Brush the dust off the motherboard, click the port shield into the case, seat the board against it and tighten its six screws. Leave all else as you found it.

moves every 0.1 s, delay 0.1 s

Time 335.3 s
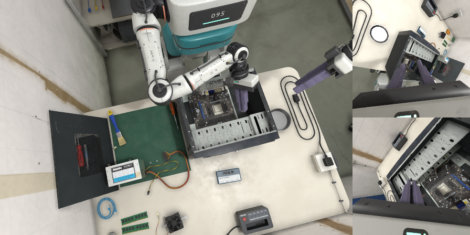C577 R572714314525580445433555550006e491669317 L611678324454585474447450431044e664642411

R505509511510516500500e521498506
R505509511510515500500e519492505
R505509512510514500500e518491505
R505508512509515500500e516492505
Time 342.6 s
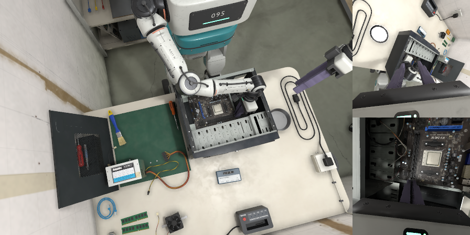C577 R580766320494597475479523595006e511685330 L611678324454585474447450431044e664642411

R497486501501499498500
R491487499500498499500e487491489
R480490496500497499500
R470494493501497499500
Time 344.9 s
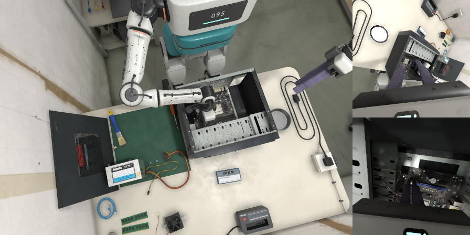C577 R537763309509597478476523594006e458680318 L611678324454585474447450431044e664642411

R501505500
R501503500
hold
R501501501
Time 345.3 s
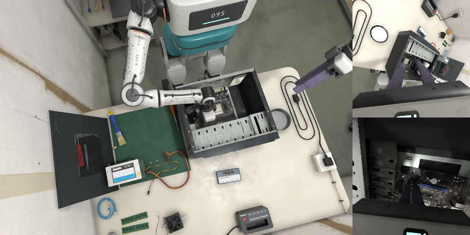C577 R537764309509597478476523594006e458681318 L611678324454585474447450431044e664642411

R502500501
hold
R501500500
hold
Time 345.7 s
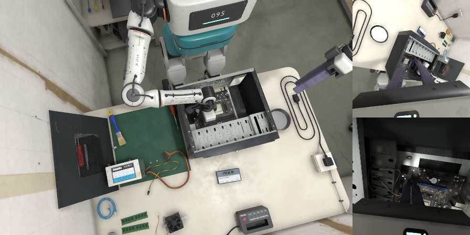C577 R537765309508597478476523594006e459681318 L611678324454585474447450431044e664642411

hold
hold
hold
hold
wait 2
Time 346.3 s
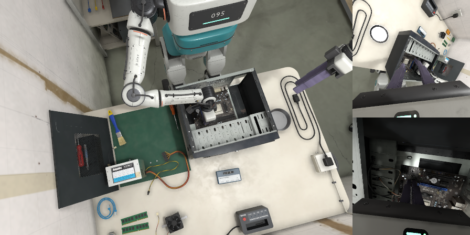C577 R537765309508597478476523594006e459681318 L611678324454585474447450431044e664642411

hold
hold
R501500500
hold
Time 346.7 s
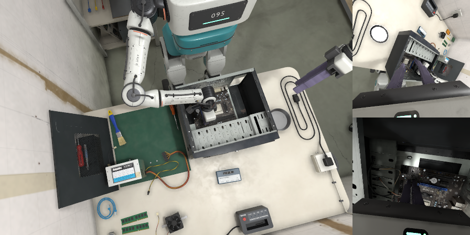C577 R538765309508597478476523594006e459681318 L611678324454585474447450431044e664642411

hold
hold
hold
hold
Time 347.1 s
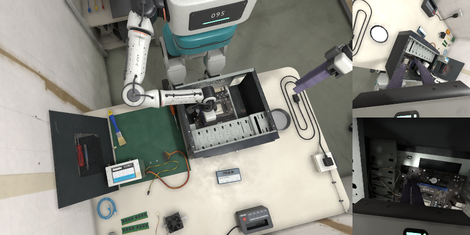C577 R538764309508597478476523594006e459681318 L611678324454585474447450431044e664642411

hold
hold
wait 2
R499496500
R499492500
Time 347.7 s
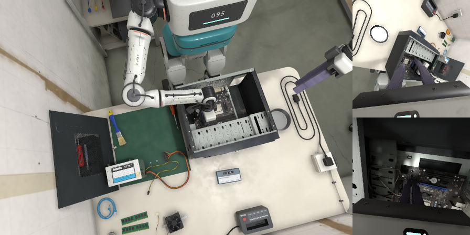C577 R538764309509597478476523594006e459681318 L611678324454585474447450431044e664642411

R504490502
R514490505
R529493508500501502500
R541497510500502503500
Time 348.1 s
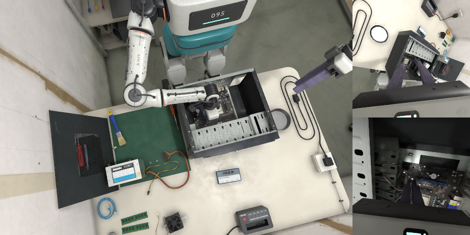C577 R544760311508597478476523594006e466680317 L611678324454585474447450431044e664642411

R546500512499502503500e555502501
R546501512499502503500
R546500512499502503500
R545500513499501503500
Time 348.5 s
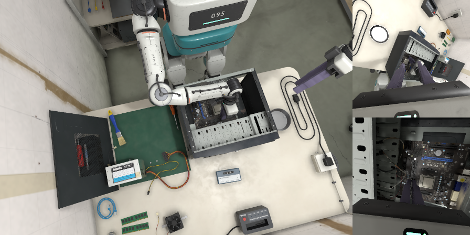C577 R564760317502597477478523595006e490682320 L611678324454585474447450431044e664642411

R544501512499501503500
R540502510499502502500
R525507505499501501500
R509512500499500501500
